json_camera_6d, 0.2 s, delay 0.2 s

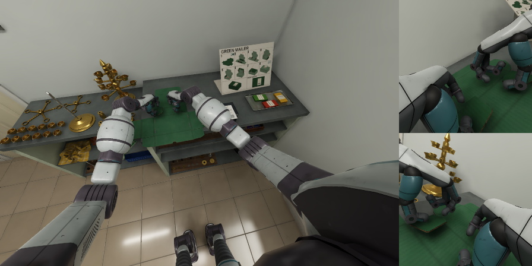R -191 -184 933, -31 49 82, -55 -79 27, 17, tips 24 31 135, 26 84 135, 8 54 93. L -294 -165 922, 27 38 89, -15 93 -35, 18, tips 24 -32 135, 26 -84 135, 9 -55 93. Base. Camera 692, 0 -56 -83
{"right": {"position": [-0.191, -0.184, 0.933], "rotation": [-0.780, 0.362, -0.510, -0.546, -0.792, 0.272], "gripper": 0.017, "thumb": [0.024, 0.031, 0.135], "index": [0.026, 0.084, 0.135], "middle": [0.008, 0.054, 0.093]}, "left": {"position": [-0.294, -0.165, 0.922], "rotation": [0.952, 0.038, -0.302, -0.147, 0.926, -0.349], "gripper": 0.018, "thumb": [0.024, -0.032, 0.135], "index": [0.026, -0.084, 0.135], "middle": [0.009, -0.055, 0.093]}, "base": [0.000, 0.000, 0.000]}

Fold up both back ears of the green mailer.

{"right": {"position": [-0.196, -0.176, 0.942], "rotation": [-0.798, 0.323, -0.509, -0.507, -0.816, 0.278], "gripper": 0.017, "thumb": [0.023, 0.032, 0.133], "index": [0.026, 0.084, 0.135], "middle": [0.008, 0.054, 0.094]}, "left": {"position": [-0.290, -0.161, 0.930], "rotation": [0.954, 0.005, -0.301, -0.116, 0.930, -0.350], "gripper": 0.017, "thumb": [0.023, -0.032, 0.135], "index": [0.026, -0.084, 0.135], "middle": [0.008, -0.055, 0.093]}, "base": [0.000, 0.000, 0.000]}
